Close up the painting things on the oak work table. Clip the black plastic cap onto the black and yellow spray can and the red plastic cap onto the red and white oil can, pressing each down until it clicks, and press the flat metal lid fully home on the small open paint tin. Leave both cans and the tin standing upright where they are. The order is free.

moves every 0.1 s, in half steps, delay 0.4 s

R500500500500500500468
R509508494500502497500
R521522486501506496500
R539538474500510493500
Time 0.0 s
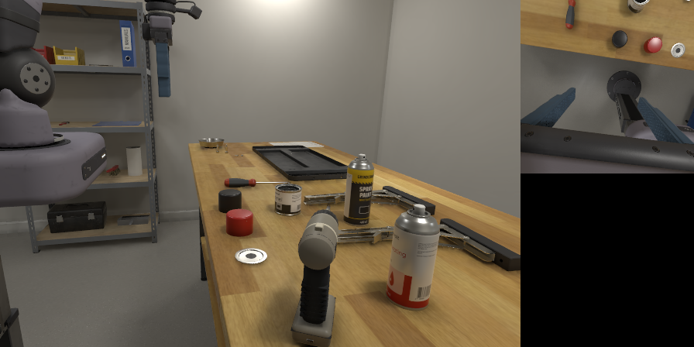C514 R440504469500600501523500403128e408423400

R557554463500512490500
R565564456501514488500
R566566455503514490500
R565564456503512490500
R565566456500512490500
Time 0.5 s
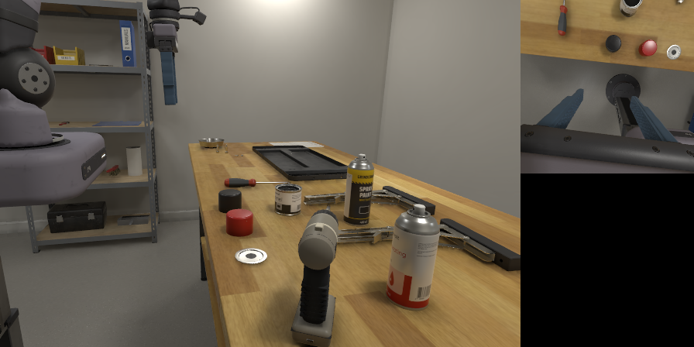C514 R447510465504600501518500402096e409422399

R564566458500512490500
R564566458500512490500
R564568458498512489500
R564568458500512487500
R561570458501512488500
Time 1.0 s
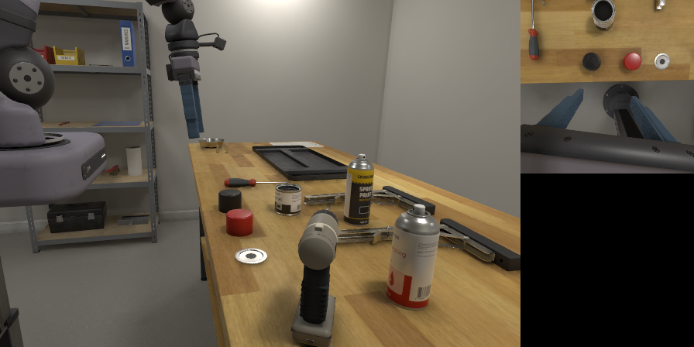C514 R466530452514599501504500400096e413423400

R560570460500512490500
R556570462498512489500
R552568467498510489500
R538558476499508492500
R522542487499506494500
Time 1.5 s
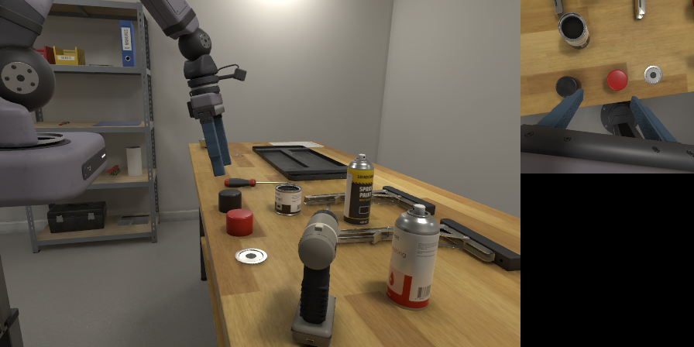C514 R483549440523597499493500400096e425427406

R510524493
R504510498500502497500
hold
hold
R500502500
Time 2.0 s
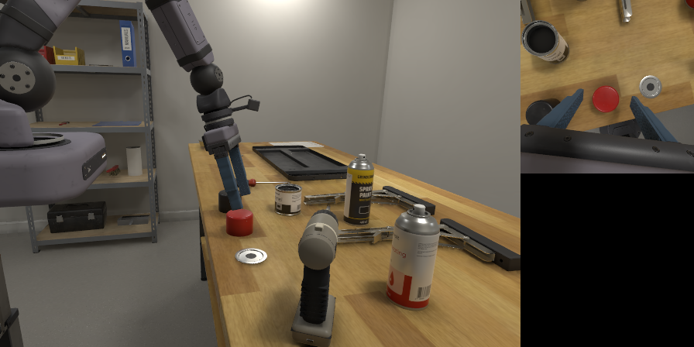C514 R492563435528596496486500401096e435433411

R499518502
R499538502500500500496
R499552502
R499554502500500500494
R499540502
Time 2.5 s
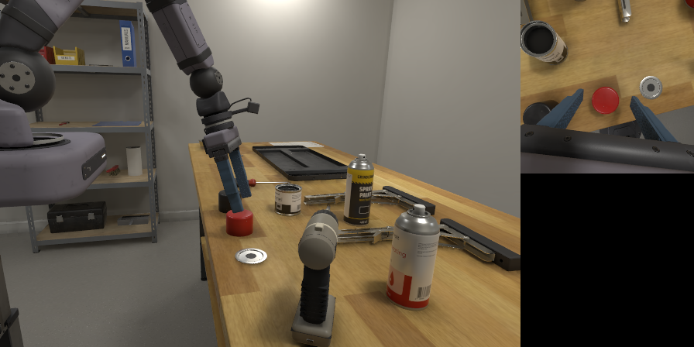C514 R492565435529596496486500401096e436434412

R499526502
hold
R500502500500500500466
R501498498
hold
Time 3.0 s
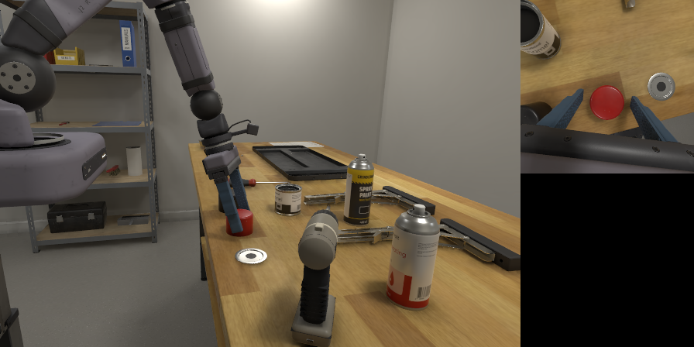C514 R492576435529596496486500401090e443440418

hold
hold
R503488500
R508474496
R523460490
R536450485
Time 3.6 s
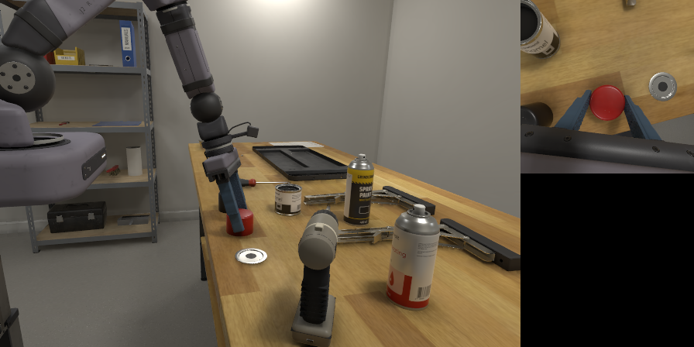C514 R492576435529596496486500401065e443440418

R550446477
R563444469500498500500
R570444463
R575444459
R575446456
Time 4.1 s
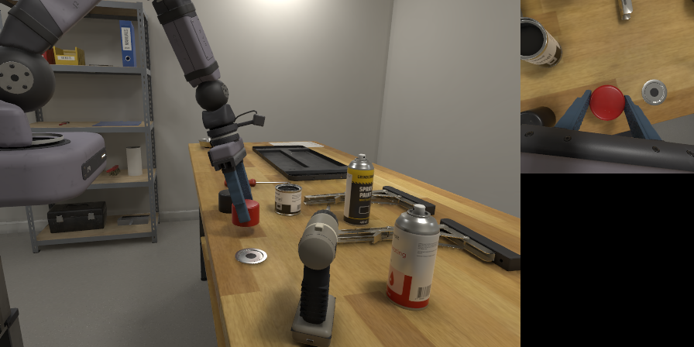C514 R498567432529596496485500401065e440436411

R577448453
R577450447
R575454443498498499490
R573456442
R571458438
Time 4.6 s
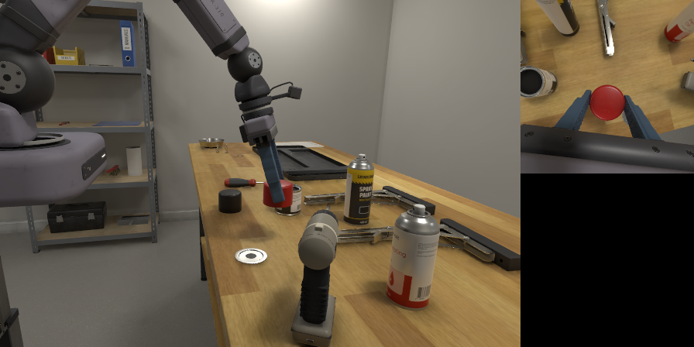C514 R517552421529596496486500401064e443435403

R569460434500500500500
R569462431
R565464429
R563466425
R561472421498498499500
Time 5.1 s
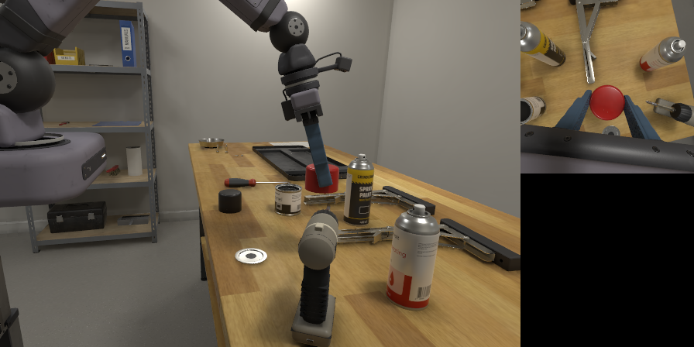C514 R537539405529596496487500401064e450439396

R560478420
R555486419
R547498427
R533514445
R521522466
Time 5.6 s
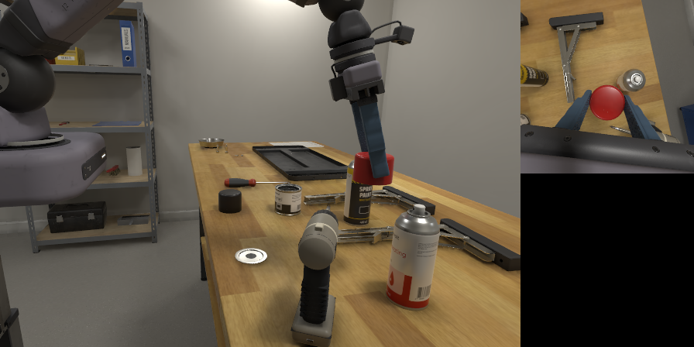C514 R555530385528596496488500401064e461449387

R511516486
hold
hold
R499500502
hold
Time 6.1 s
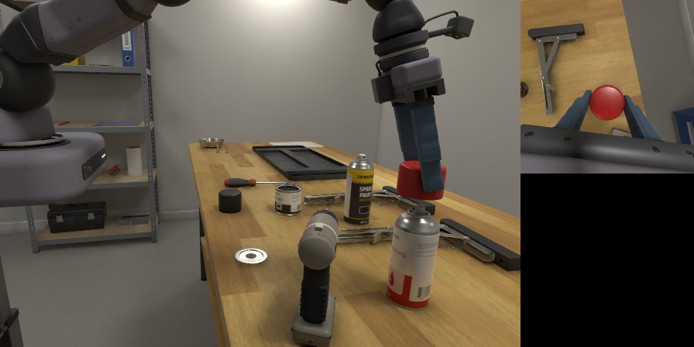C514 R564532370529596496488500401064e468460381

hold
R500514500
R502528501
R502536501
R502532501
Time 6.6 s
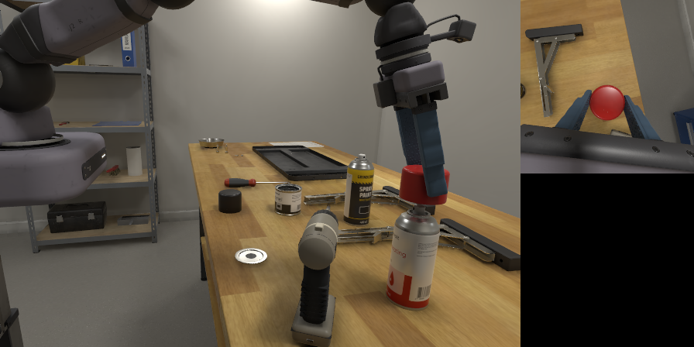C514 R564533370529596496488500401064e468460381

R500528500
R497524500
R500518500
R500516500
R500520500
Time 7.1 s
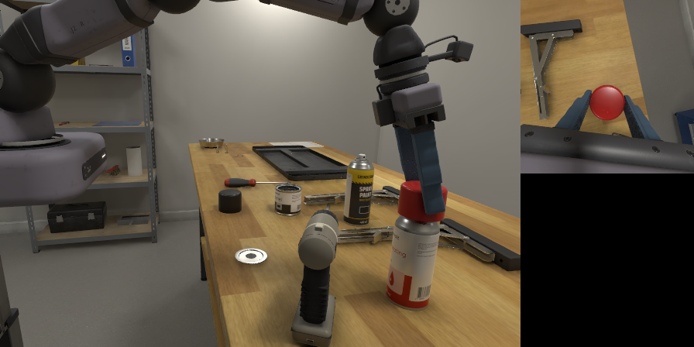C514 R564541370529596496488500401064e469461381

R498528499
R497536500502498501500
R498544499
hold
R497544500
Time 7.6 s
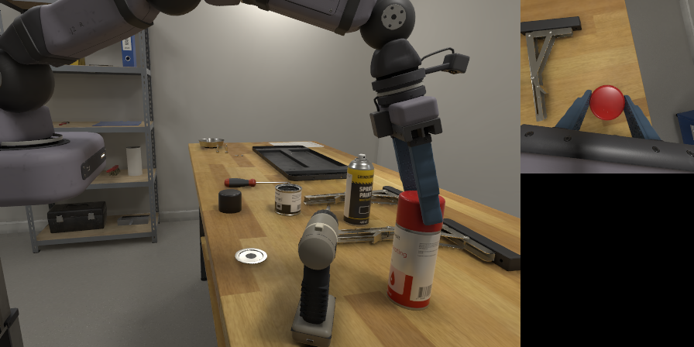C514 R564543370530595496488500401064e469462381

R497544500501500506500
hold
hold
R497524500500500503500
R500506500500500500500
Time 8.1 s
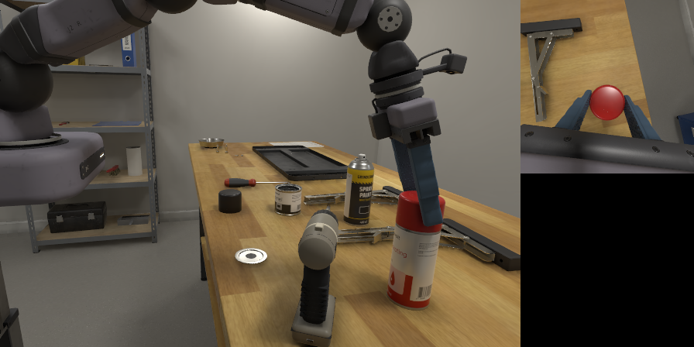C514 R564544370531595497489500401064e469461381

R500500500
R500500500500500500532
hold
hold
hold
R500496500
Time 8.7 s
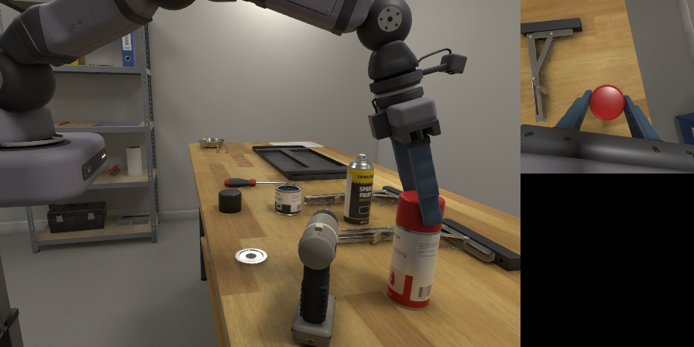C514 R564544370531595497489500401064e468460381

R494476501
R487454500
R460440503500498503500
R431436506501498506500
R409448512501498508500
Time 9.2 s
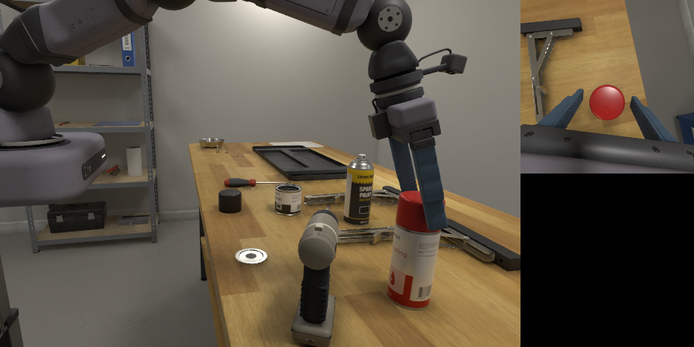C514 R564543370531595497489500401096e467459381

R398470519501498508500
R397492528501498508500
R395506534500498510500
R399520542500498510500
R405530547501498508500
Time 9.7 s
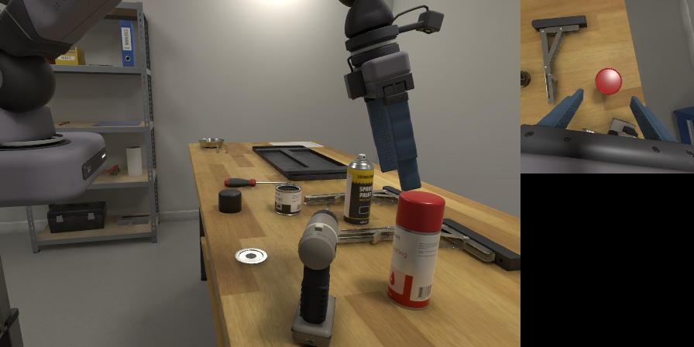C514 R548528372528596498490500400096e452440383

R413542553501496508500
R419550555501498508500
R428558556500498507500
R438568556500498507500
R448578553501498506500
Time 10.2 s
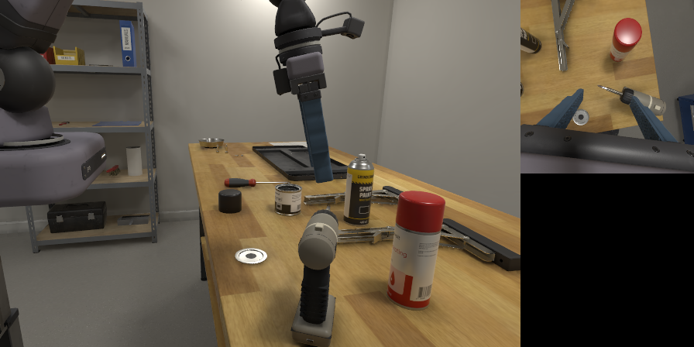C514 R521532383522598498492500400096e436429388

R455584547501498506500
R468586536
R478584526502500504500
R486572515
R495552506
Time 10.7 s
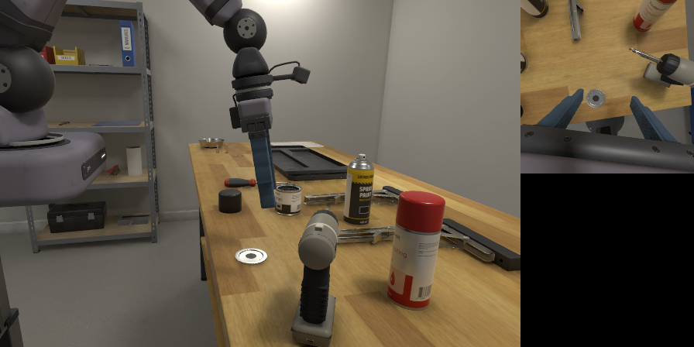C514 R504551398516599499494500400096e437430393

R499526502
R499508502
R500500500
hold
hold
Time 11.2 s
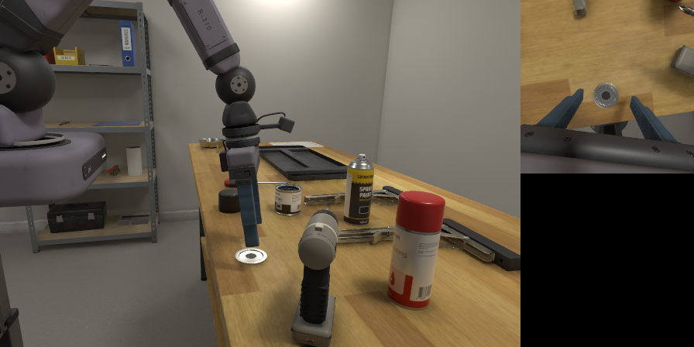C514 R499570403514599499494500400096e447436396

hold
R500518500500500500494
R500534500500500500490
R500538500
R502534501
R499528502
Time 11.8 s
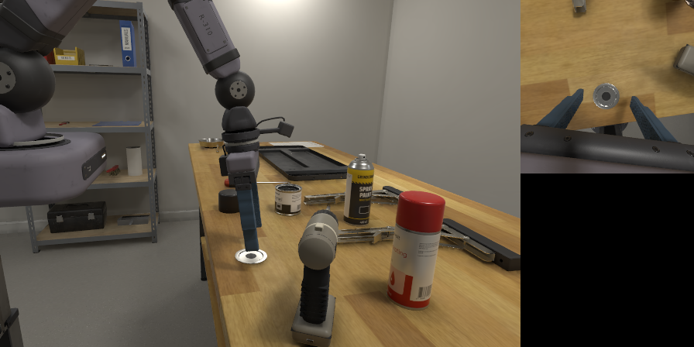C514 R500570403514599499494500400096e448437396

R499520502
R500512500
R500508500
hold
hold
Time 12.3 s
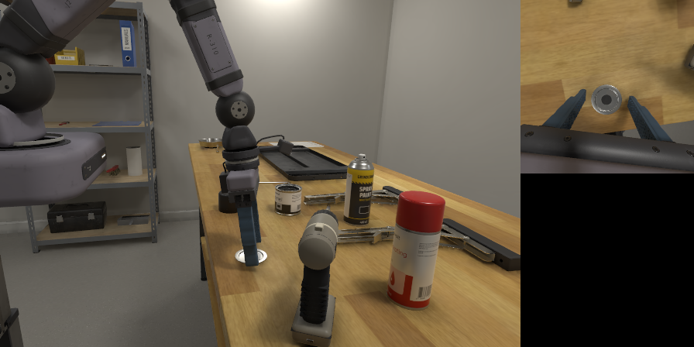C514 R499579403514599499494500400086e454442397

hold
R500504500500500500475
hold
hold
hold
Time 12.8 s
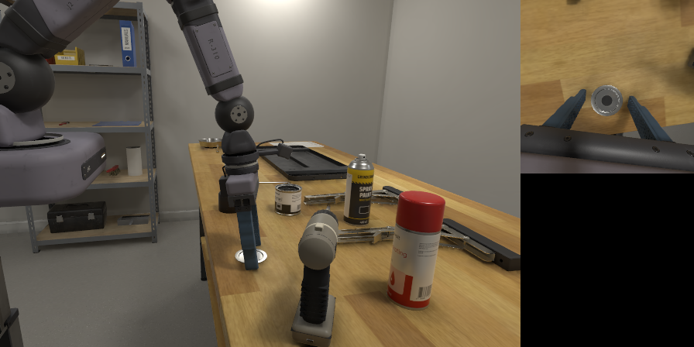C514 R499580403514599499494500400086e454442398

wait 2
R502480507
R507456518
R515436544
R523430567500498500500
R529436581
R533444587
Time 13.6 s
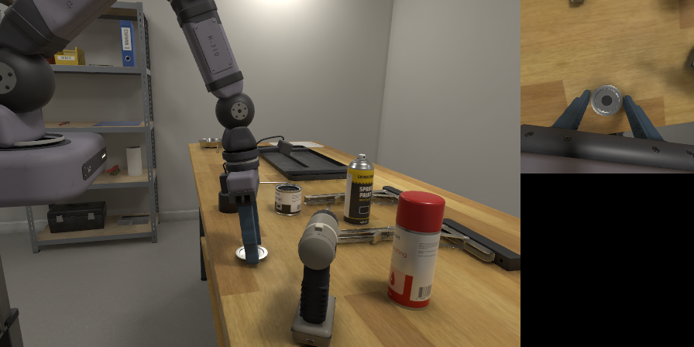C514 R500577404514599499494500400069e453441398

R535450591
R535456593
R536460596500498500500
R537464597
R537468597
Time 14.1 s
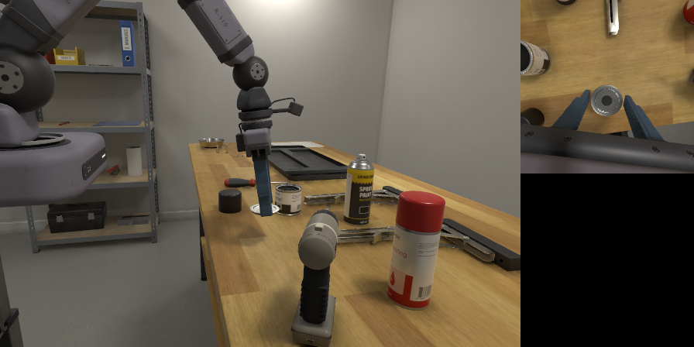C514 R508559427514599499495500400069e445437406

R537474597
R536480596
R533488587501498498500
R525504566
R518514543
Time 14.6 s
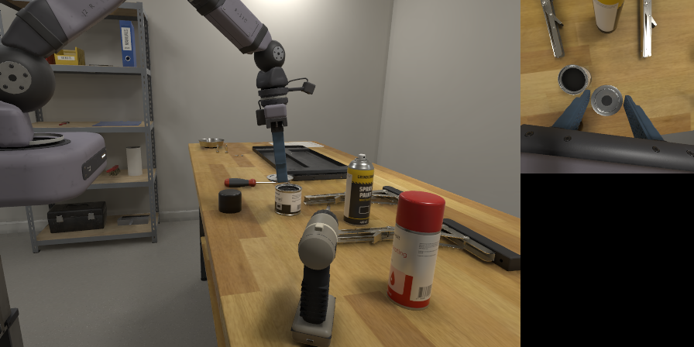C514 R517549453514599499496499400069e450445418

R509512522
hold
hold
hold
R502514501
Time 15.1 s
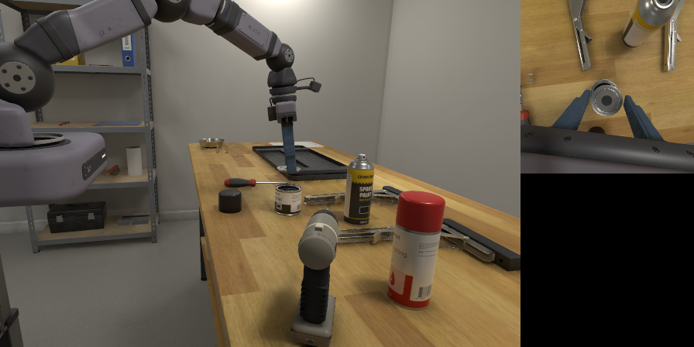C514 R523550469514599499497499400069e454457426

R502530501502500501500
R500540500
R500540500
R498532499
R500522500
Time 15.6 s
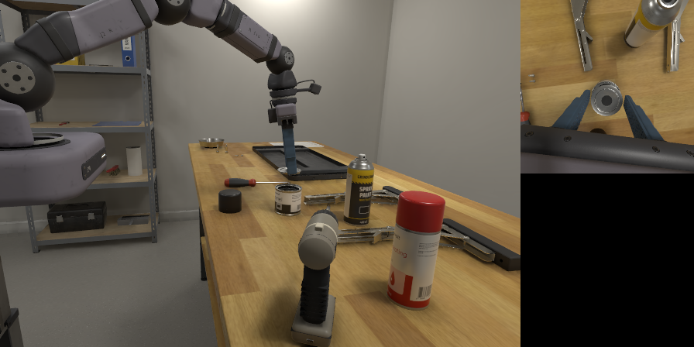C514 R523552469514599499497500400069e454457426

R500516500
R500512500
R500508500
R500504500500500500511
hold
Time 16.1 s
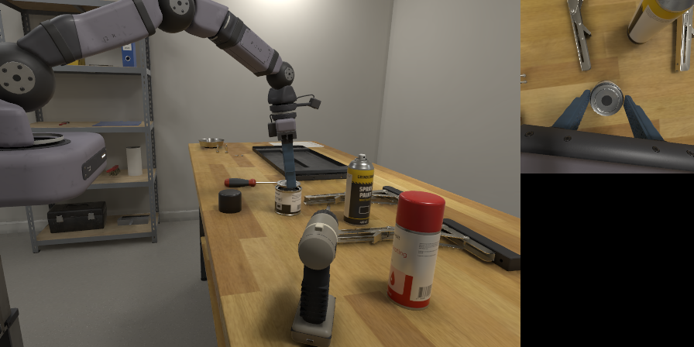C514 R523561469514599500497500400069e456461427

hold
hold
R503498500
R507488500
R510480500
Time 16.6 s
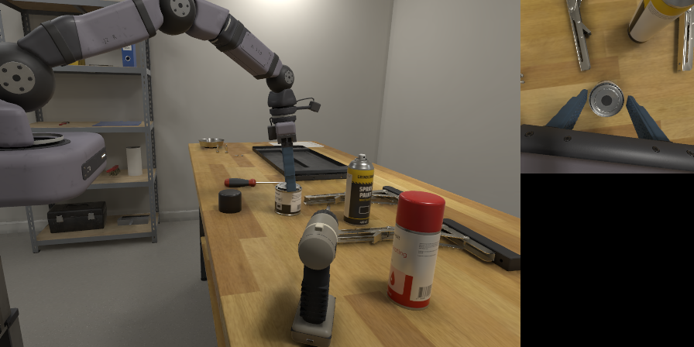C514 R523562469514599500497500400080e457462428

R507484500
R503492500
hold
hold
R500500500500500500460
R500500500500500500460
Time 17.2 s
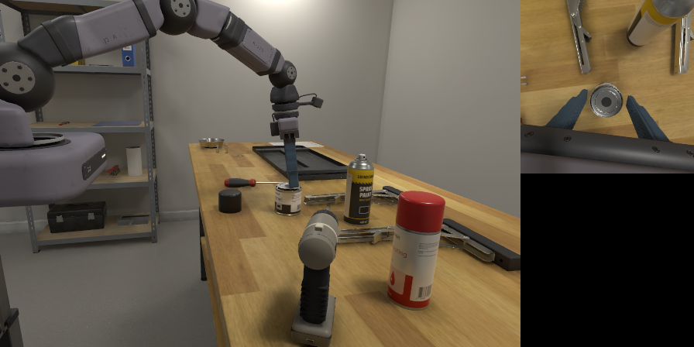C514 R525559469514599500497501400080e457462427

R500500500500500500466
hold
R500504500
R500514500
R498520499
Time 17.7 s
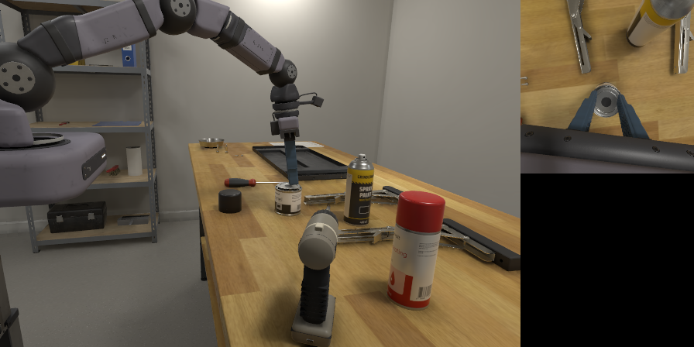C514 R525559469514599500497501400038e457462427

R498520499
R500520500
R498528499
R498532499
hold
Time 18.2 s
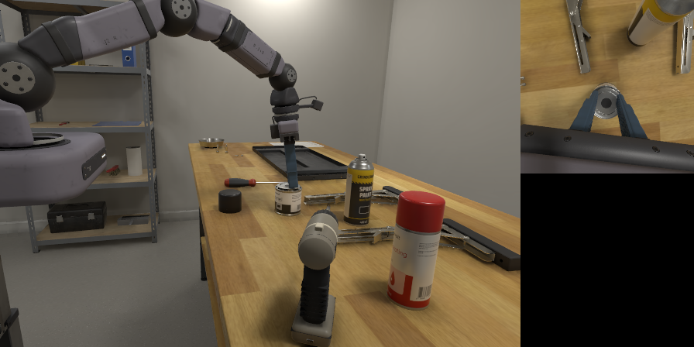C514 R525561469514599500497501400038e457462427

hold
R500512500
R498492499500498500540
R490472500501498496540
R477456500499496492540
R452452501498492486518
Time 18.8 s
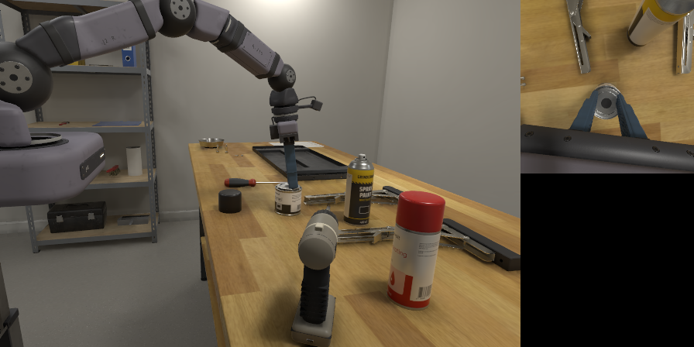C514 R525561469514599500497501400038e457463428

R428460503499488482500
R411472506501488478500
R402486504501488478500
R403500503501488478500
R413512503502488481500
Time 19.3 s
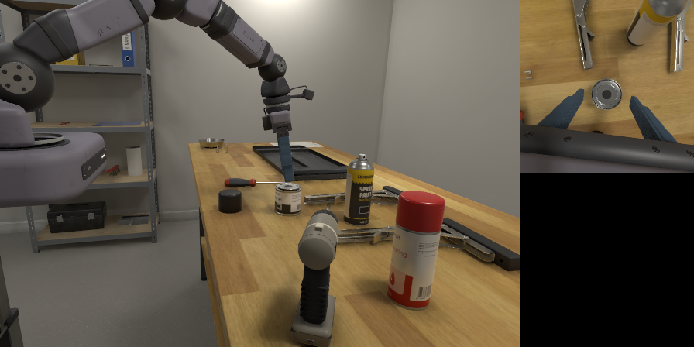C514 R517553469522598500502500400096e446447425

R428522503501490486500
R443530503501492488500
R460534500502494491500
R472536501500496493500
R484534501501498496500
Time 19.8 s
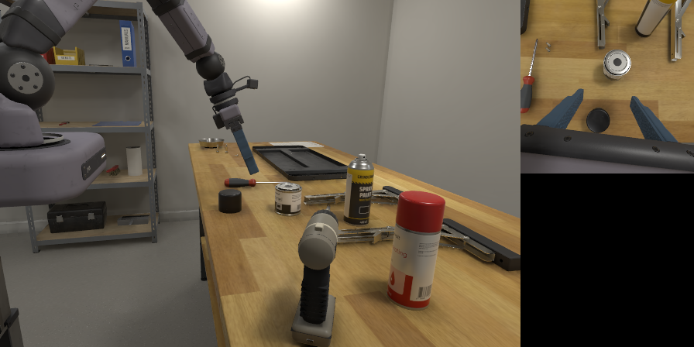C514 R493551471541591506513501401096e428435422

R493530500500498497500
R497518500
hold
hold
hold
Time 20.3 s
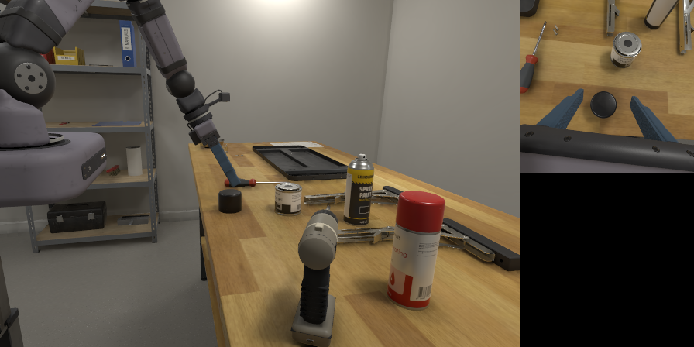C514 R484560471547588509518500402096e427437427

hold
hold
R503498500
hold
R501500498
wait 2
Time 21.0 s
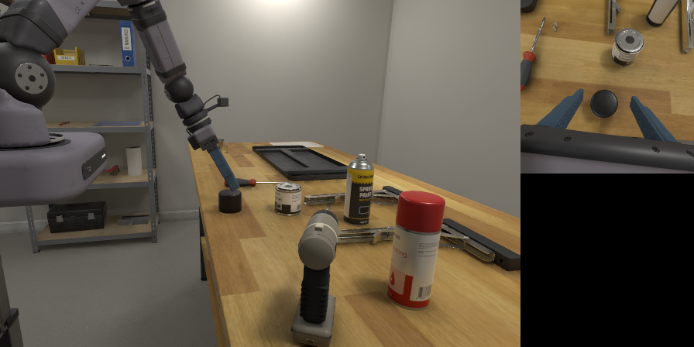C514 R484561471547588509518500402096e427437427

R498522503
R498544506503500500496
R498556506
R499556504500500500500
R499544502
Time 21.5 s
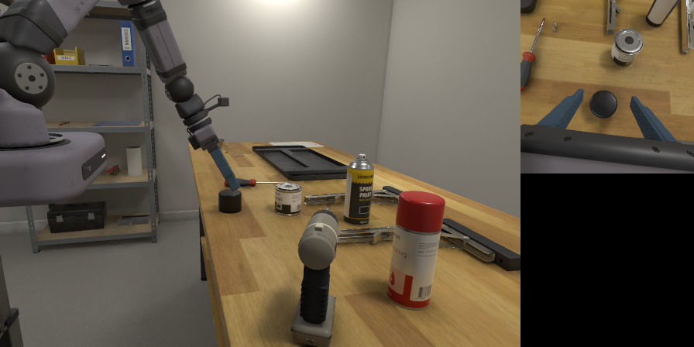C514 R484562471547588509518500402096e428438428

R500528500500500500465
hold
hold
hold
R504482498
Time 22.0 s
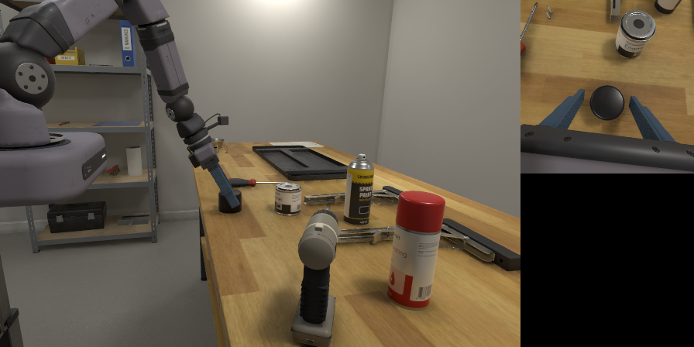C514 R484575472547588509518500402077e432446436

R510458497
R522438494
R534430491
R548430489
R560434487
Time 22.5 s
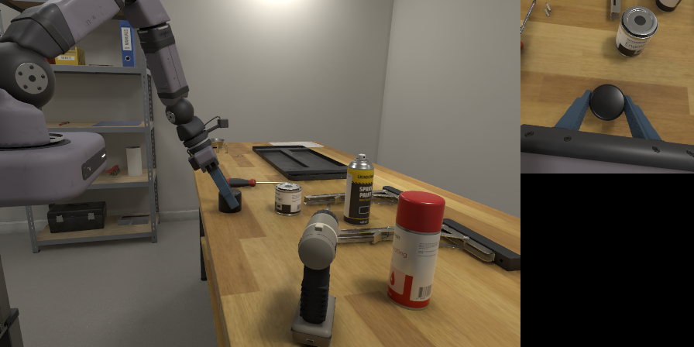C514 R485573472548587509518501402065e431443433

R566436485
R572436484
R579438481
R586440479
R591444478
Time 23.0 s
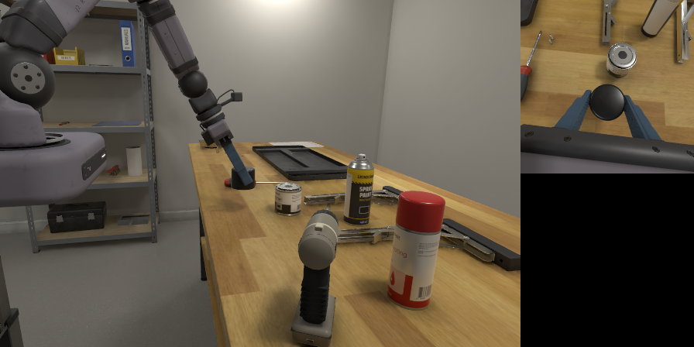C514 R497554469547588509518501402065e431435422

R593448479500502500500
R596450479
R597452477
R600456477
R601462475
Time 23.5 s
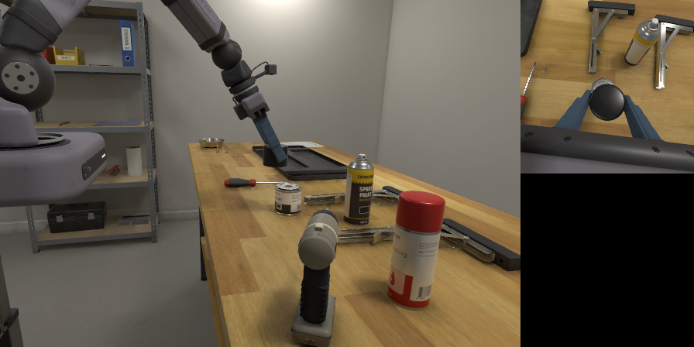C514 R519538464547588509518501402065e437436416

R602468476
R602474476
R593486479500502497500
R578498483
R556512489
